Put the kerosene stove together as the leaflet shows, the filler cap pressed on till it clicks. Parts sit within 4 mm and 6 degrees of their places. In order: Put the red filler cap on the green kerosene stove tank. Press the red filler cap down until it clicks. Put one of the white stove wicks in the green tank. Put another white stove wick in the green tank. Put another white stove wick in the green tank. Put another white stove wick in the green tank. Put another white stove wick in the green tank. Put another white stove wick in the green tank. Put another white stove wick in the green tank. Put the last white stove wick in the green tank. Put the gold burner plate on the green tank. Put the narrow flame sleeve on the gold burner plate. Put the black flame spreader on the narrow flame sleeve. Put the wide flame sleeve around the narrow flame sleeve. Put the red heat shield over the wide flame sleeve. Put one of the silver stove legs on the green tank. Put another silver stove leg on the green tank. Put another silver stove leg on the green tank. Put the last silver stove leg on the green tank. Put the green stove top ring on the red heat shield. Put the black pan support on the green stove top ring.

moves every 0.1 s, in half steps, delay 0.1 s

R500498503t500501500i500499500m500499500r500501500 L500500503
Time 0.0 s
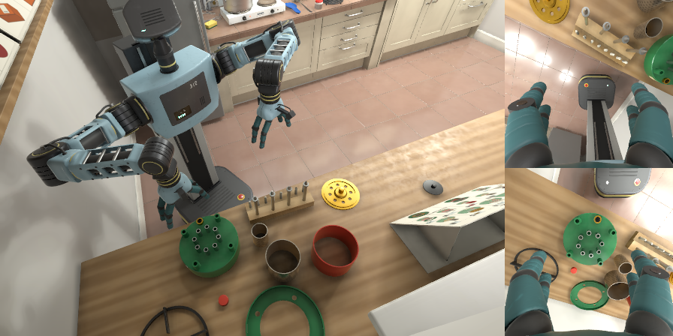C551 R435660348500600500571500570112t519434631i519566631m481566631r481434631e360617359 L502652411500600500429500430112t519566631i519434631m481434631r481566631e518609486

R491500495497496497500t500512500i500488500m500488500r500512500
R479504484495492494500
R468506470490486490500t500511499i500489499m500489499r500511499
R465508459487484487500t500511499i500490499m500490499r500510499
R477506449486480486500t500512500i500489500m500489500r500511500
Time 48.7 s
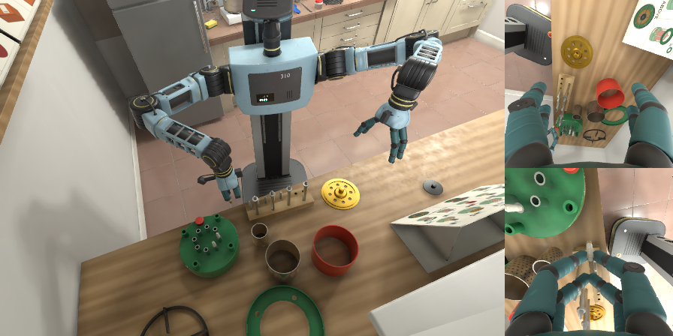C551 R461689372508600501490500599004t518492631i519512631m481506630r481495630e400631422 L581649387483598490553500415112t519566631i519434631m481434631r481566631e626614458

R437490387498538501500
R455494400498530501500e539492466
R472498417498524501500
R484498441498516501500
R492500468
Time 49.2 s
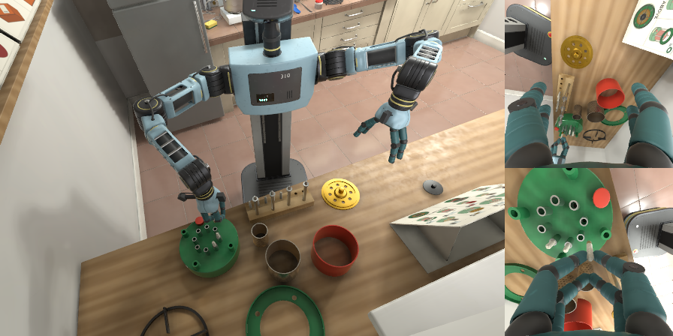C551 R453688354508600500509499600004t518492631i519512631m481506630r481495630e404630418 L581649387483598490553500415112t519566631i519434631m481434631r481566631e626614458

hold
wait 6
R501498502
hold
hold
hold
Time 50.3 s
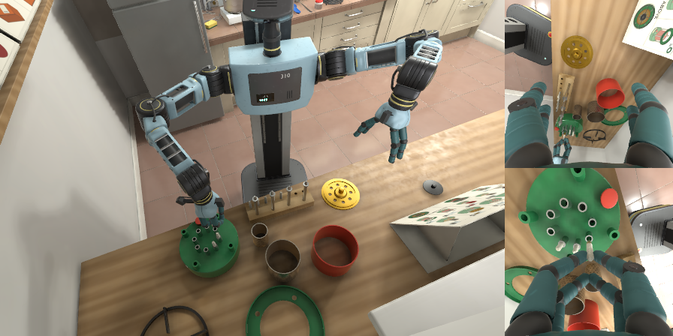C551 R452688351508600499512500599004t518492631i519512631m481506630r481495630e407630416 L581649387483598490553500415112t519566631i519434631m481434631r481566631e626614458

R500510500501500502500
R499520498504500502500
R499526498
R499524498504500502500
R500522500
R500522503
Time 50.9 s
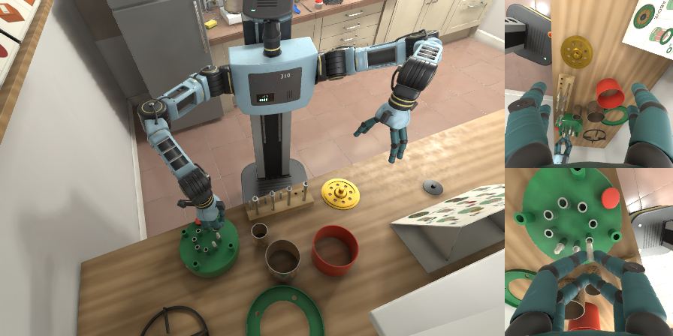C551 R452692350507600501512498599004t518492631i519512631m481506630r481495630e408631415 L581649387483598490553500415112t519566631i519434631m481434631r481566631e626614458

R500528503
R500536503
R498540501
R498540501t500508497i500486494m500490495r500510495
R498528501t500503499i500495498m500497498r500503498
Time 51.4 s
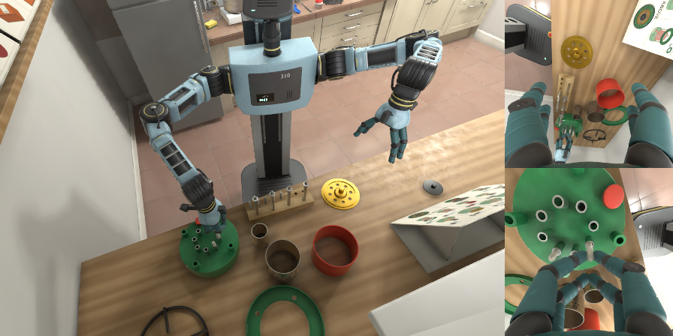C551 R452698350506600502512497599004t518492631i519512631m481506630r481495630e409633414 L581649387483598490553500415112t519566631i519434631m481434631r481566631e626614458

R500516503t500499500i500501500m500501500r500499500
Rt500497500i500503500m500503500r500497500
Rt500495500i500505500m500505500r500495500
Rt500491499i500508499m500509500r500491500
Rt500494500i500504500m500508501r500492501
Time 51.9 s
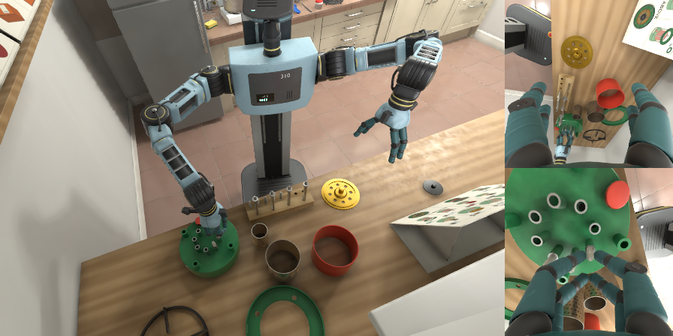C551 R452702350506600502512498599011t518488631i519515632m481509630r481491630e409635414 L581649387483598490553500415112t519566631i519434631m481434631r481566631e626614458

Rt500497500i500500499r500494501
Ri500498500
R500488503m500502500
R500472503r500499500
R501458504m500501500
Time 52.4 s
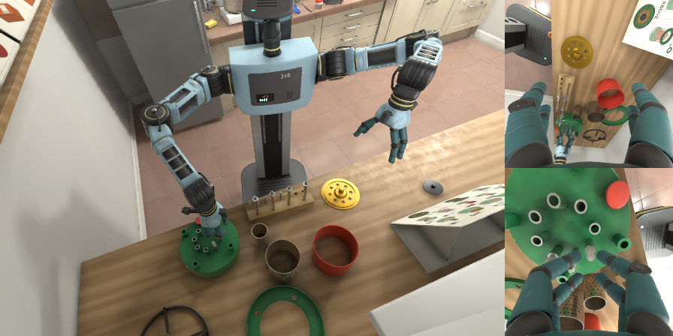C551 R452701350506600502512498599020t518482631i519518631m481517631r481483631e409635414 L581649387483598490553500415112t519566631i519434631m481434631r481566631e626614458

R503456510500496500500
R509462524500488500500t500498500i500501500m500502500r500498500
R519472546500476503500
R531480573500462503500t500499500
R541486598499450506500
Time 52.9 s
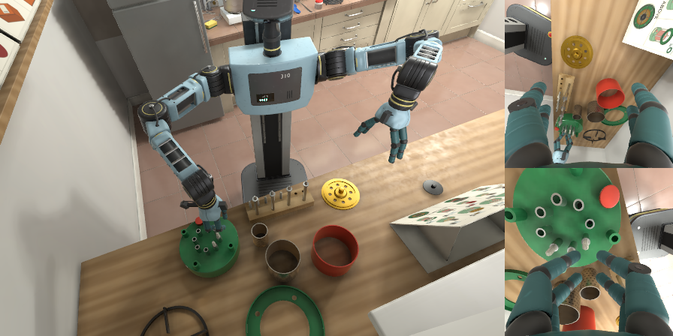C551 R454694354506600502504498600022t518481631i519518631m481519631r481481631e406632417 L581649387483598490553500415112t519566631i519434631m481434631r481566631e626614458

R551492618499440506500
R559498627499432506500
R569504630499428506500e493490508
R578508625498428504500
R587514620498428504500
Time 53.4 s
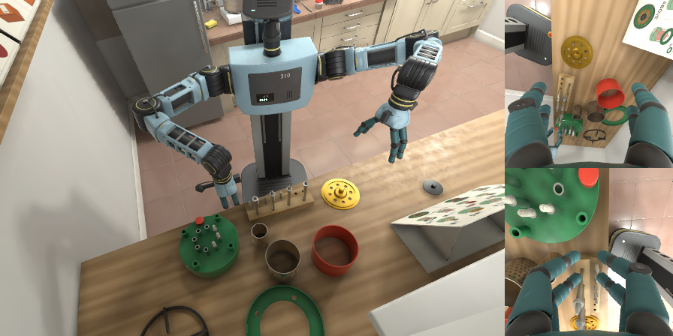C551 R463693374501600501468499595022t518481631i519519631m481519631r481481631e402631420 L581649387483598490553500415112t519566631i519434631m481434631r481566631e626614458

R597518614498428504500
R606524602498428504500
R613530589497430503500
R615534569498434501500
R615538546497440500500
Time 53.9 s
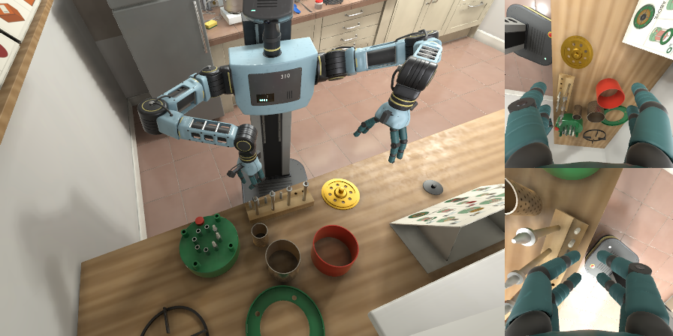C551 R482697395497600498427499569022t518481631i519519631m481519631r481481631e410630414 L581649387483598490553500415112t519566631i519434631m481434631r481566631e625614458

R610540519497446500500
R603542494497452500500
R588540478497462500500
R570532472497472497500
R548524477497482497500e545508489
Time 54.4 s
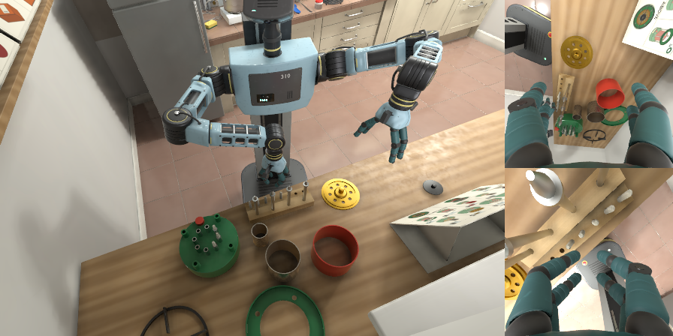C551 R503704399497600496408498538022t518481631i519519631m481519631r481481631e430633405 L581649387483598490553500415112t519566631i519434631m481434631r481566631e625614458

hold
hold
hold
hold
hold
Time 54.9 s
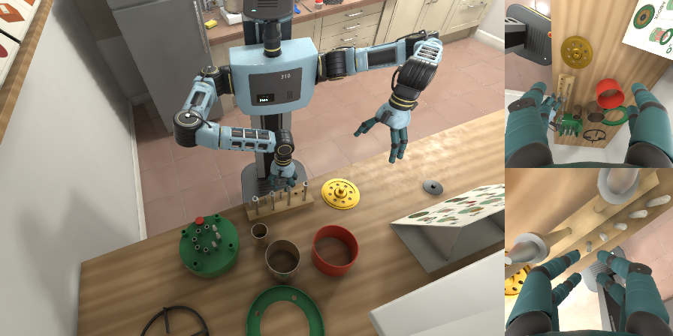C551 R509707395498600495405500531022t518481631i519519631m481519631r481481631e436634403 L581649387483598490553500415112t519566631i519434631m481434631r481566631e625614458

R498518501
R498536501
R497548503500498500500
R497546503t500505500i500495500m500495500r500505500
R498532501
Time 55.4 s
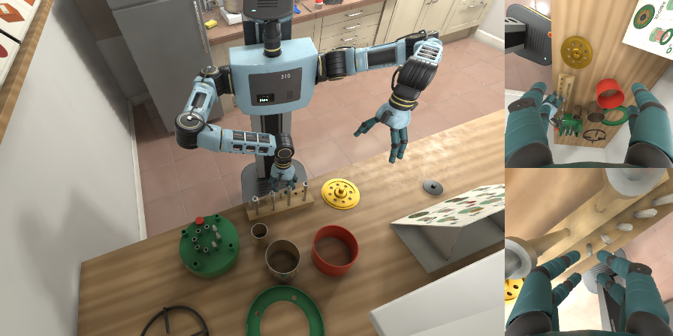C551 R509714395498600495405500530020t518482631i519518631m481518631r481482631e437637403 L581649387483598490553500415112t519566631i519434631m481434631r481566631e625614458

R498518501t500505500i500495500r500505500
Rt500505500i500495500m500495500r500505500
R498502501t500505500i500495500m500495500r500505500
Rt500505500i500495500m500495500r500505500
Rt500500499i500499500m500495500r500505500
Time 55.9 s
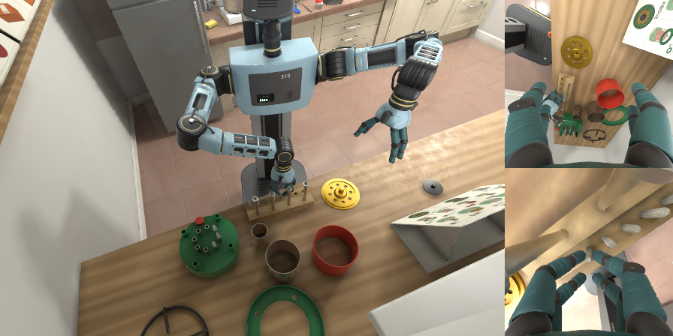C551 R509716395498600495405500530007t518489632i519512632m481512631r481489631e437638403 L581649387483598490553500415112t519566631i519434631m481434631r481566631e625614458

Rt500500499i500500499m500495500r500505500
Rm500495500r500505500
Rt500502499i500495498m500498499r500502499
Rt500506498i500489496m500493496r500507496
R498490501t500510496i500483493m500487493r500513492
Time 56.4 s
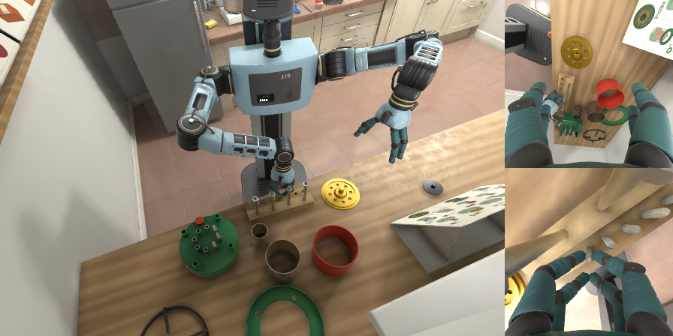C551 R509716395498600495405500530007t518489631i519512631m481507631r481493631e437638403 L581649387483598490553500415112t519566631i519434631m481434631r481566631e625614458

R497472503t500511495i500483492m500486492r500515492
R498454504500502500500i500484493
R496444508500504500500m500487493
R493448516500512500500
R487460528500520500500t500510496
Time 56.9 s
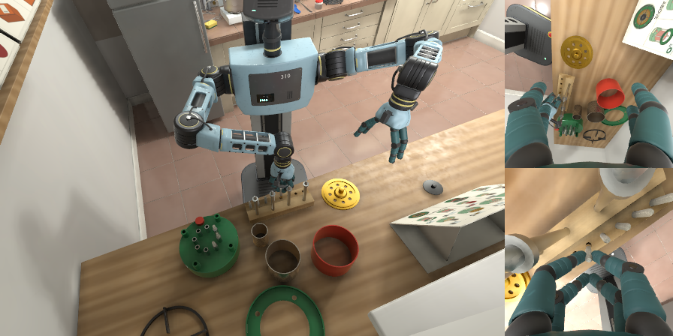C551 R509709396498600495405500531004t518490630i519510631m481506630r481495630e436636403 L581649387483598490553500415112t519566631i519434631m481434631r481566631e625614458

R477472532500524500500
R463478525500526500500
R444476507500526500500
R424470489500524500500
R406462473501524502500
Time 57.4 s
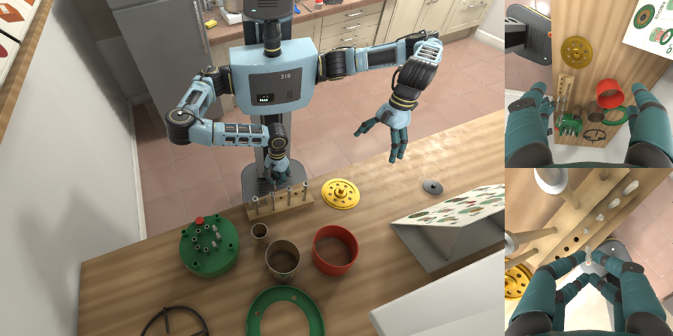C551 R503704400498600495411501546004t518490630i519510631m481506630r481495630e431633404 L581649387483598490553500415112t519566631i519434631m481434631r481566631e625614458

R392456459501522502500
R383452451501522502500
R377450443500520500500e403482558
R376450438500518500500e414484559
R378450434501518502500
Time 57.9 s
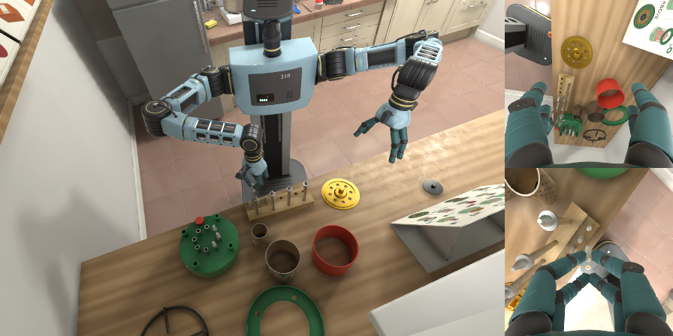C551 R482695391498600495419501559004t518490630i519510631m481506630r481495630e412630413 L581649387483598490553500415112t519566631i519434631m481434631r481566631e625614458

R379454430501518502500
R382458423501520502500
R385466415500520503500
R392472407498522501500
R403480406498522501500
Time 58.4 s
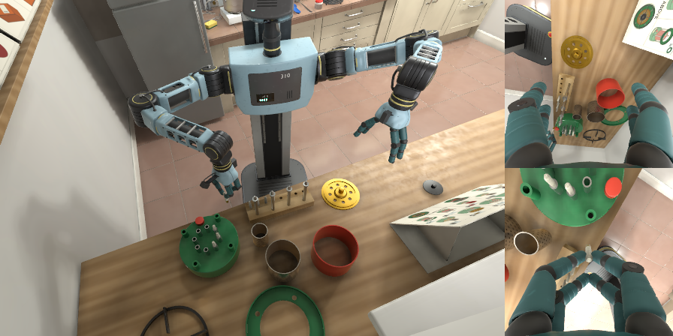C551 R459687376497600497428500569004t518490630i519510631m481506630r481495630e399628423 L581649387483598490553500415112t519566631i519434631m481434631r481566631e626614458

R417490407498522501500
R436496418498518501500
R455502431498514501500
R471502451498510501500
hold
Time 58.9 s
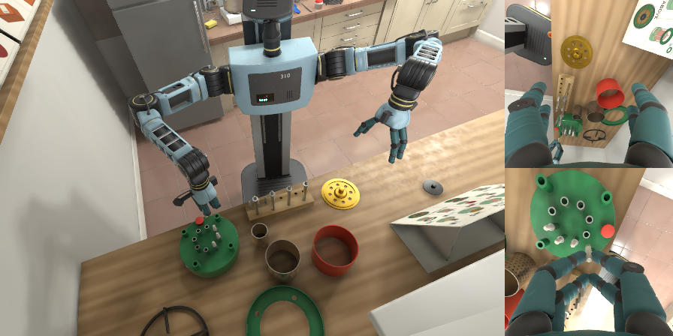C551 R445685359497600497437500578004t518490630i519510631m481506630r481495630e400629423 L581649387483598490553500415112t519566631i519434631m481434631r481566631e626614458

R493502488
hold
R500500500498500501500
hold
R500502503
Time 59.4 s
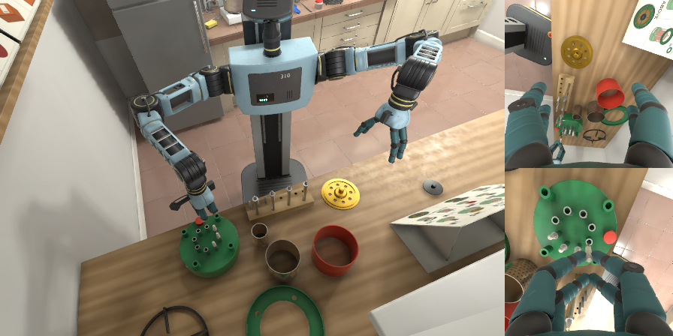C551 R444686357496600497439500579004t518490630i519510631m481506630r481495630e401629421 L581649387483598490553500415112t519566631i519434631m481434631r481566631e626614458

R498514501501500502500e506494495
R498526501505500503500e513502487
R500534500e513506487
R501538502e508512491
R498532501
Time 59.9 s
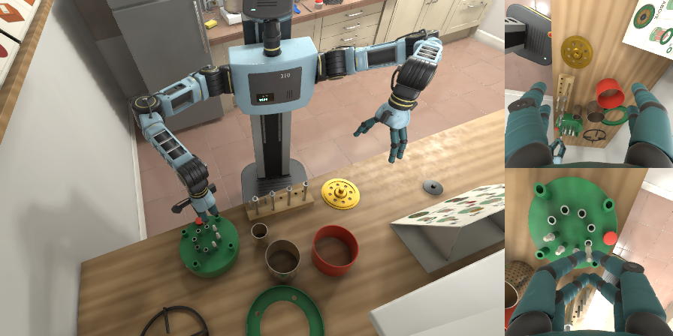C551 R444690357495600499438497579004t518490630i519510631m481506630r481495630e402630420 L581649387483598490553500415112t519566631i519434631m481434631r481566631e626614458

R500526503
R500520503
R500520503
R500528500
R498536501
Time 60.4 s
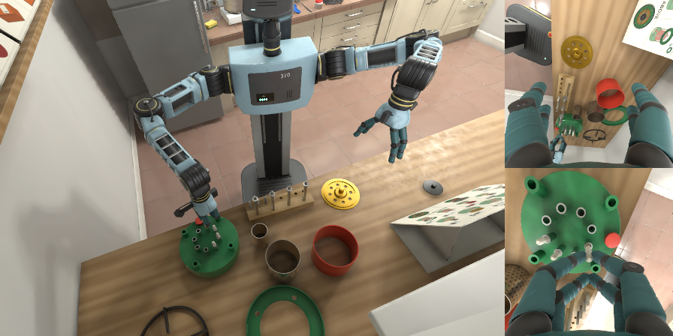C551 R443695357495600499438497579004t518490630i519510631m481506630r481495630e403632419 L581649387483598490553500415112t519566631i519434631m481434631r481566631e626614458

R498540501
R500536503t500508497i500487495m500490495r500510495
R500526503t500503499i500496498m500497498r500504498
Rt500499500i500501500m500501500r500499500
Rt500497500i500503500m500503500r500497500
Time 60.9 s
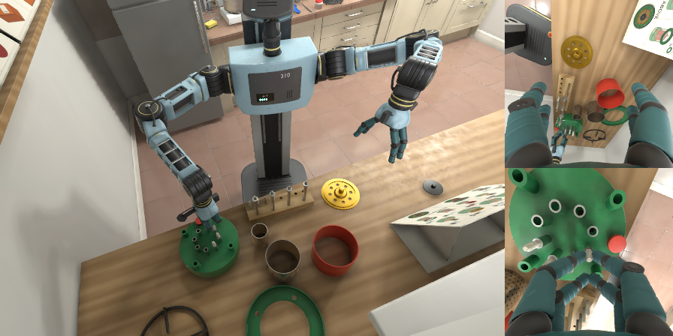C551 R443702357495600499439497579006t518490631i519512631m481507630r481494630e403634419 L581649387483598490553500415112t519566631i519434631m481434631r481566631e626614458

Rt500495500i500504500m500504500r500495500
Rt500493500i500506499m500508500r500491500
Rt500496501i500504500m500508501r500491501
hold
hold
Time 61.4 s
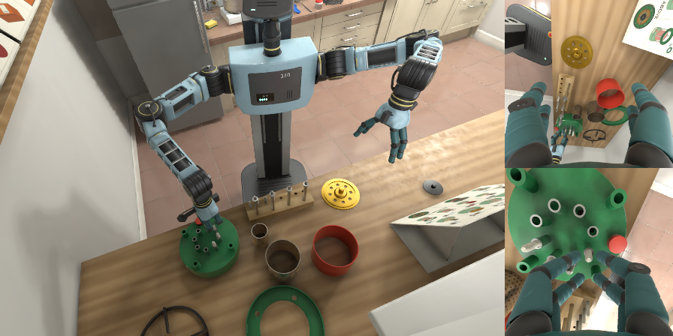C551 R443702357495600499438497579019t518482631i519517631m481515631r481485631e403634419 L581649387483598490553500415112t519566631i519434631m481434631r481566631e626614458

R501482502
R500464503m500501500r500499500
R502448506
R504444512t500498500i500501500m500502500r500498500
R510452525502498499500m500502500
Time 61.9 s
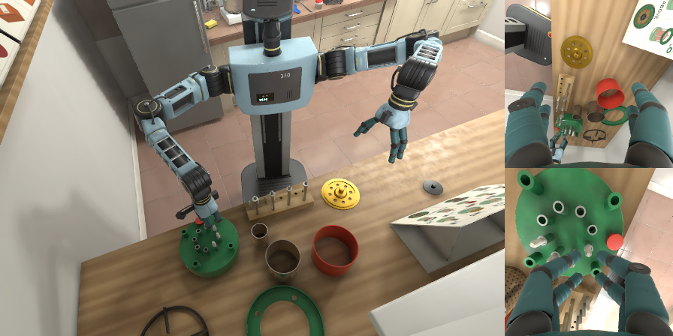C551 R444697357495600499438498579019t518483632i519518631m481517631r481483631e402633420 L581649387483598490553500415112t519566631i519434631m481434631r481566631e626614458

R518466542503494497500
R531490565502492496500i500501500
R543508586503490495500
R560522600503490495500e481500521
R574526607503490495500
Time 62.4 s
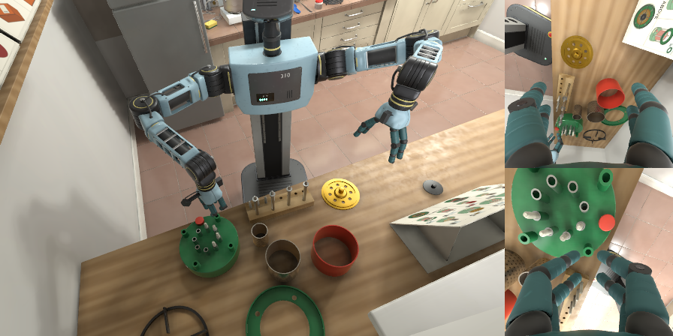C551 R449693367497600499435498576022t518481632i519519631m481519631r481481631e399631423 L581649387483598490553500415112t519566631i519434631m481434631r481566631e626614458

R588528609503490495500
R598526606
R606524602505494496500
R612522597
R616522586505494496500
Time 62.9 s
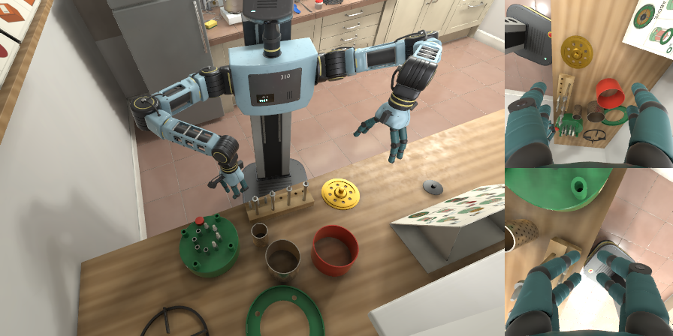C551 R467698387499600501431499572022t518481632i519519631m481519631r481481631e399632422 L581649387483598490553500415112t519566631i519434631m481434631r481566631e625615458

R619524571503494495500
R619526548503492495500
R615528525503492495500
R608528497505490493500
R598526478504490492500e587518458
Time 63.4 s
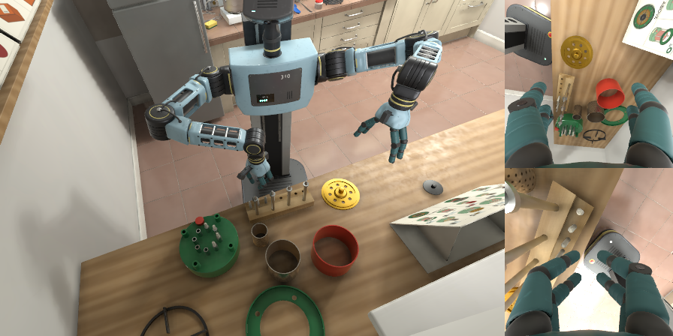C551 R492704398501600503427498569022t518481632i519519631m481519631r481481631e417634409 L581649387483598490553500415112t519566631i519434631m481434631r481566631e625615458

R577522468502490493500e573516469
R557518469502492493500e553508480
R535512480e534510488
R517506489
hold
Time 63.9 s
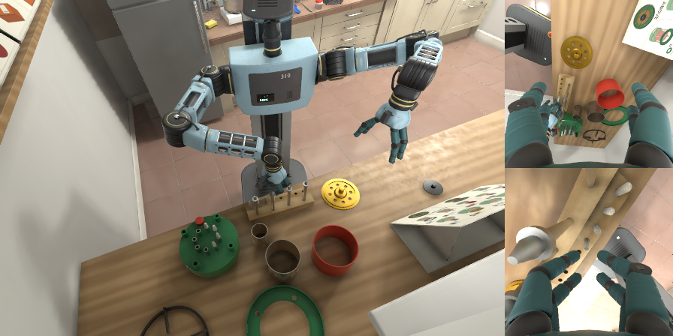C551 R503707393503600506424499565022t518481632i519519631m481519631r481481631e427636405 L581649387483598490553500415112t519566631i519434631m481434631r481566631e626614458

hold
hold
R498518501
R498536501499498498500
R498546501
R497544500t500506500i500494500m500495500r500505500
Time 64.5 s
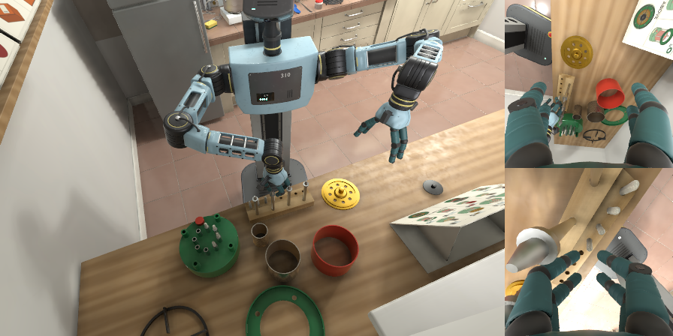C551 R503709392504600505424500565022t518481632i519519631m481519631r481481631e428637405 L581649387483598490553500415112t519566631i519434631m481434631r481566631e626614458

R498530501
R497518503t500506500i500494500m500495500r500505500
Rt500506500i500494500m500495500r500505500
R498502501t500506500i500494500m500495500r500505500
Ri500497500m500495500r500505500
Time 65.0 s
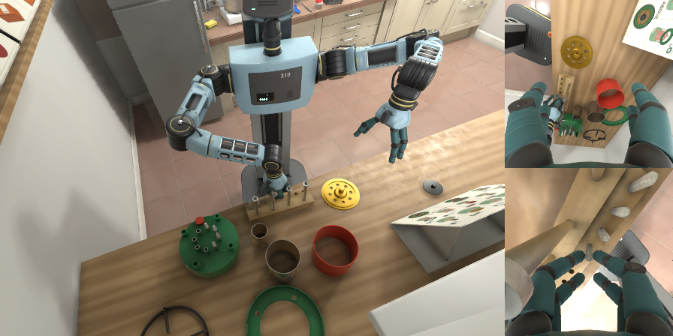C551 R503715392504600505423500564009t518488632i519513631m481513631r481487631e429640405 L581649387483598490553500415112t519566631i519434631m481434631r481566631e626614458

Rt500501499i500499499m500495500r500505500
Rm500495500r500505500
Rm500495500r500505500
Rt500507498i500491497m500495498r500505498
Rt500511496i500485494m500490494r500510494
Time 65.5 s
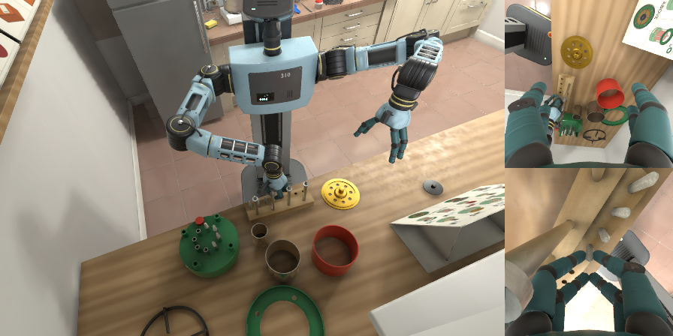C551 R503715392505600505423500564008t518489632i519513632m481507631r481493632e429640405 L581649387483598490553500415112t519566631i519434631m481434631r481566631e626614458

R497490503t500513494i500481491m500486491r500515491
R497472503r500514492
R497454503500502500500m500487493
R495442507500504500500t500511495i500481492
R489434514500510500500
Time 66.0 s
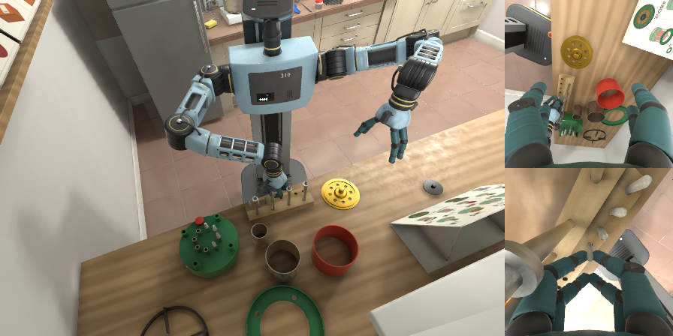C551 R503711392505600505424501565004t518492631i519512631m481506630r481495630e427638405 L581649387483598490553500415112t519566631i519434631m481434631r481566631e626614458

R477426529500520500500
R465420539500530500500
R456416548502538499500
R451420547503542500500e444460530
R445426537503542500500e441460535
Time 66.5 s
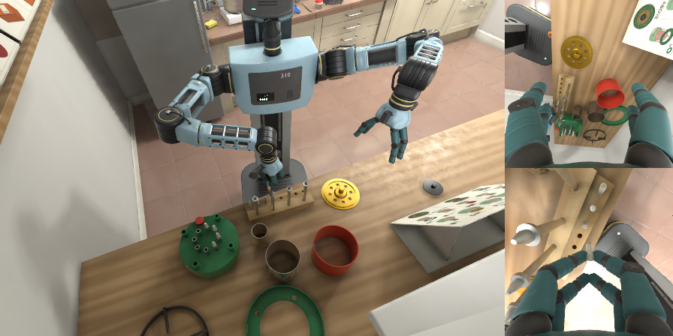C551 R499698397506600503433501575004t518492631i519512632m481506630r481495630e421632408 L581649387483598490553500415112t519566631i519434631m481434631r481566631e626614458

R437436515501540502500e440470538
R426442491501540502500e437478543
R413450465501540502500
R400456440503542500500
R393464419501540502500
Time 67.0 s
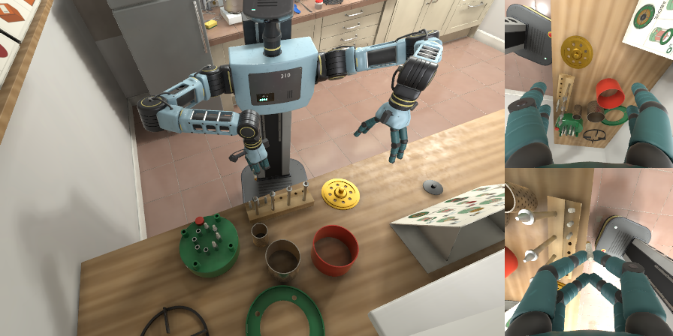C551 R485684398507600502459501591004t518492631i519512632m481506630r481495630e405626418 L581649387483598490553500415112t519566631i519434631m481434631r481566631e626614458

R392470405500538500500
R393478396500534500500
R396484391500532500500
R401490387500532503500
R403496383500534503500
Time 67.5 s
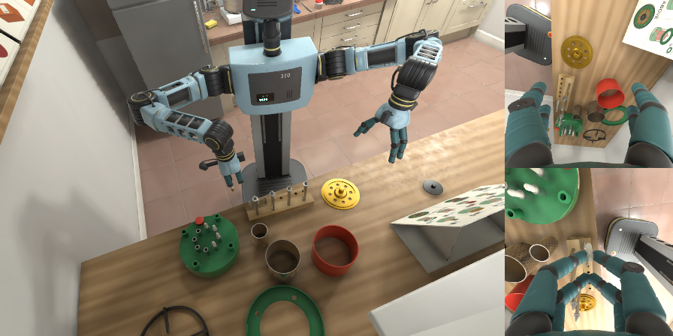C551 R464679379508600501482500598004t518492631i519512632m481506630r481495630e398628424 L581649387483598490553500415112t519566631i519434631m481434631r481566631e626614458

R410500379498536501500
R417506374498540501500e530500471
R429514370498548501500e547498457
R440522366497554503500
R459530369497560503500
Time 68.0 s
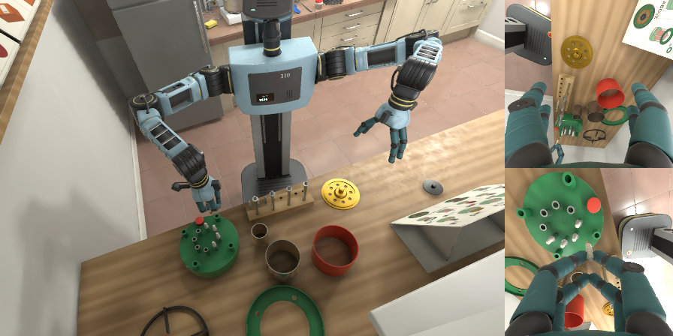C551 R449679357508600501505499600004t518492631i519512632m481506630r481495630e402628420 L581649387483598489553500415112t519566631i519434631m481434631r481566631e626614458

R477536380497560503500
R495538401497556503500
R505534424497546503500
R508526450497534503500
hold
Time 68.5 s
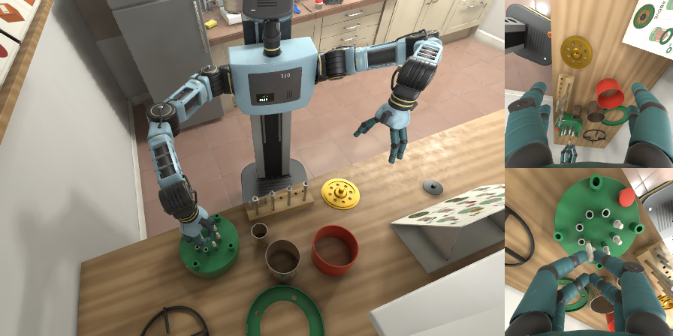C551 R445686334507600498542498591004t518492631i519512632m481506630r481495630e418631409 L581649387483598490553500415112t519566631i519434631m481434631r481566631e626614458

R501508489
Rt500510496i500480490
hold
R500500503497500500500
hold
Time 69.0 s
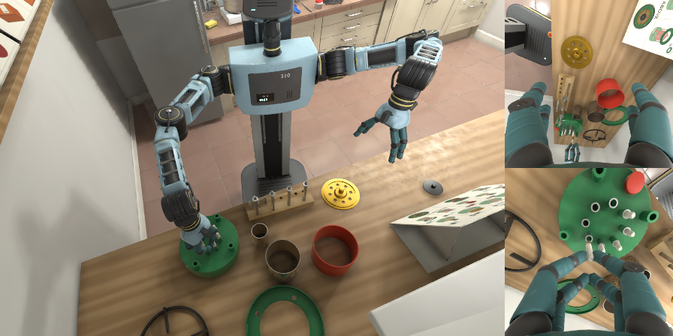C551 R445688330506600497549500587004t518491631i519511632m481506630r481495630e423632407 L581649387483598490553500415112t519566631i519434631m481434631r481566631e626614458

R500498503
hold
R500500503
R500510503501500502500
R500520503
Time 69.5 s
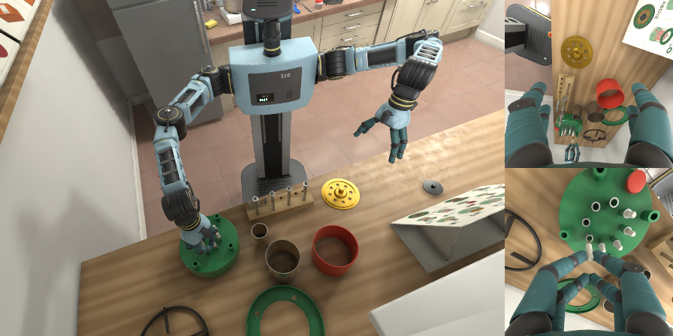C551 R445688330507600496549500587004t518491631i519511631m481506630r481495630e422632407 L581649387483598490553500415112t519566631i519434631m481434631r481566631e626614458

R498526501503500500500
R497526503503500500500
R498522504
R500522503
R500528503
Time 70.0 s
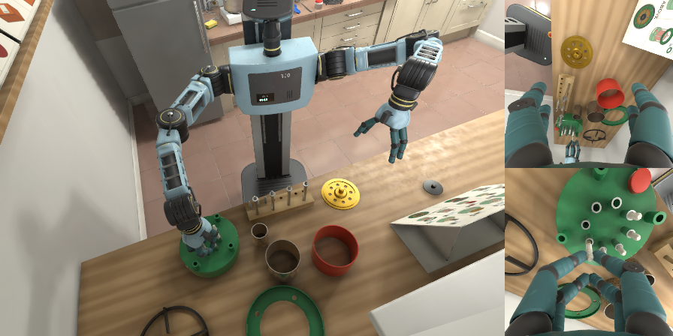C551 R445693330506600498549499587004t518491631i519511631m481506630r481495630e424634407 L581649387483598490553500415112t519566631i519434631m481434631r481566631e626614458

R500536503
R500540503t500509496i500488494
R500538503t500508496r500513493
R500528503t500504498i500494497m500493496r500507496
R500518503t500495500i500504500m500503499r500496499
